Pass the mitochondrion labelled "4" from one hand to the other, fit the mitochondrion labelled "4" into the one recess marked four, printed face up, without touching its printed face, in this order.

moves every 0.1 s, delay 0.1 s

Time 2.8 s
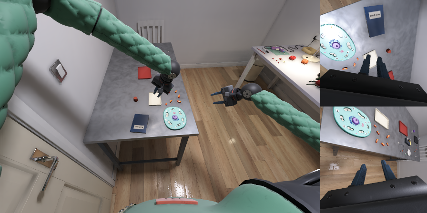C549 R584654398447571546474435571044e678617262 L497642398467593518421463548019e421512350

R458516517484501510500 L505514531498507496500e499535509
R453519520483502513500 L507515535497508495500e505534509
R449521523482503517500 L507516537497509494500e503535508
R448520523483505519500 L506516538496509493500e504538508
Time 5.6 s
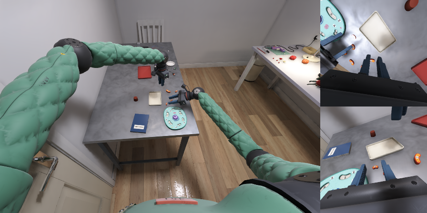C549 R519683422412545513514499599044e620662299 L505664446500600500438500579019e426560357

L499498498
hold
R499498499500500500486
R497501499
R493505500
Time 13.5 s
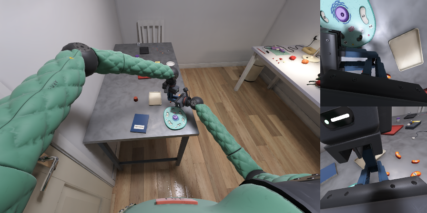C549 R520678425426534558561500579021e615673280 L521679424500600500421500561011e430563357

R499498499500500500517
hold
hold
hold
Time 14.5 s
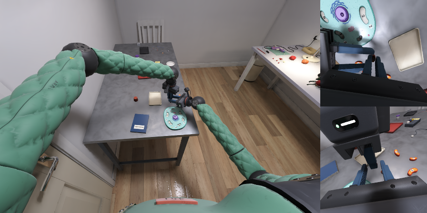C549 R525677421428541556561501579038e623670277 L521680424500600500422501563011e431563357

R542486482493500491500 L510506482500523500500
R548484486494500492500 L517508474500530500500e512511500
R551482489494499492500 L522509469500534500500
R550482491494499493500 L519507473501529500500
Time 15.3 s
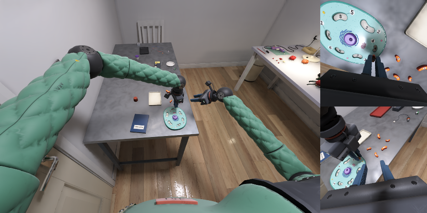C549 R560666412438562548562501579038e649652273 L530685410500600500471500596011e433566358

L499499499
R500499499
hold
hold
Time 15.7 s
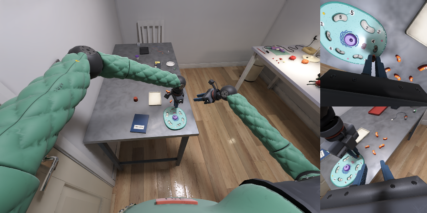C549 R564665412439564547562501579038e652649273 L531685410500600500472500596011e433566357

hold
L497499498
R499498499 L493501497500501500500
L489504497
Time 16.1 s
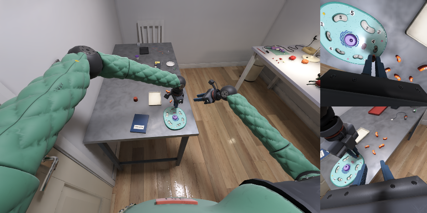C549 R564665412439564547562501579038e652649273 L530685409500600500472500596011e432566358

L488506497e499507499
L490507497
L493506497
L497505497
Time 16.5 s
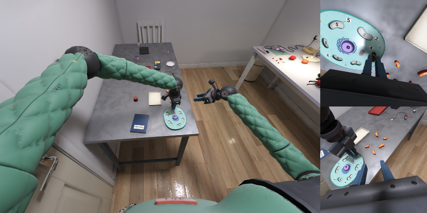C549 R564665412439564547562501579038e652649273 L526688409500600500472500596011e430566357

L498505498
L499504499
L499503499
L499501499
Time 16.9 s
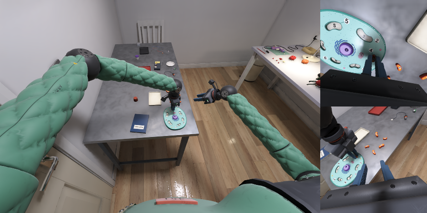C549 R564665412439564547562501579038e652649273 L525691408500600500472500596011e430568357

L499501499
hold
hold
hold
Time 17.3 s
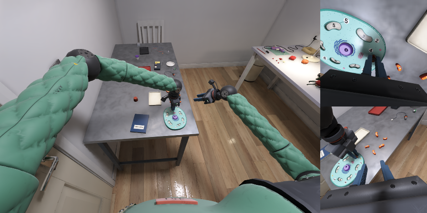C549 R564665412439564547562501579038e652649273 L526691409500600500472500596011e430569357

L499499499
L499498499500501500513
hold
hold
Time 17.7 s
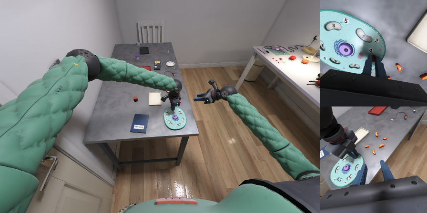C549 R564665412439564547562501579038e652649273 L525691409500600500473500596011e430569357

hold
L500497498
L500493499
L500487499
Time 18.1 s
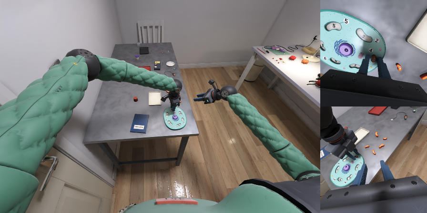C549 R564665412439564547562501579038e652649273 L526691408500600500473500596024e430569357

L501475499e503489501
L503463499
L506453501
L507451501e503480501
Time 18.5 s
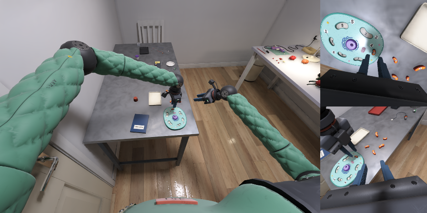C549 R564665411439564547562501579038e652649273 L527677409500600500473500596024e428559358

L506460500e505482501
L503473500
L501487499
hold
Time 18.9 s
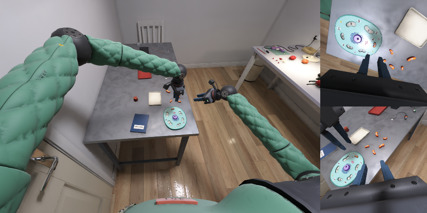C549 R564665412439564547562501579038e652649273 L529665410500600500473500596024e427552358

hold
hold
hold
hold
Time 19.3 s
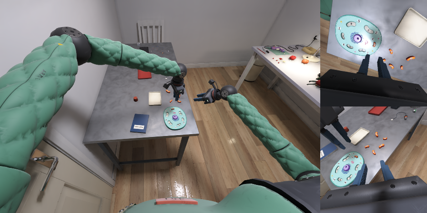C549 R564665412439564547562501579038e652649273 L529665409500600500473500596024e428552357

hold
hold
hold
hold
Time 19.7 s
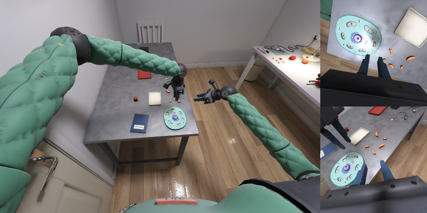C549 R564665412439564547562501579038e652649273 L529665409500600500473500596024e428552358

hold
hold
hold
hold
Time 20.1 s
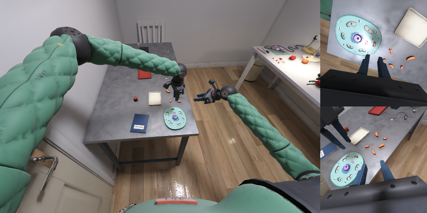C549 R564665412439564547562501579038e652649273 L529665409500600500473500596024e428552358

done
